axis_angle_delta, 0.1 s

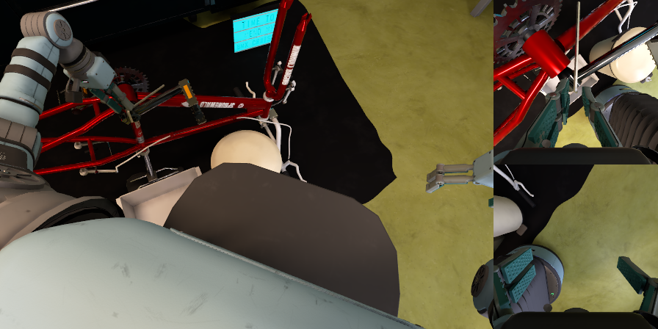R 429 -354 629, 0 0 -100, 0 -100 0, 120. L 382 489 627, 11 -14 -98, 10 -98 16, 20. Camera 78 22 1192, 40 15 -90, 35 -94 0

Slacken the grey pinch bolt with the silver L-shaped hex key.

left position: 0.0 0.1 -0.6; rotation: -0.42 -0.91 0.00 1.1; gripper: 1.6
